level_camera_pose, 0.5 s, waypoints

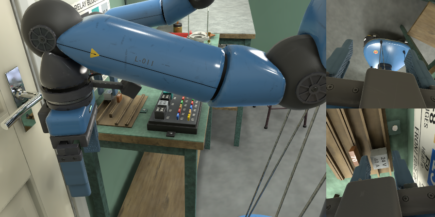R -207 436 873, 1 100 0, -98 1 21, 41. L -140 315 360, 0 100 0, -5 0 100, 94. Base. Camera 1303, -2 51 86, 100 4 0
R448609468501600500402501521041 L465579340500600500495500600094 B500500500

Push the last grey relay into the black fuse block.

R449611468500600500402500521041
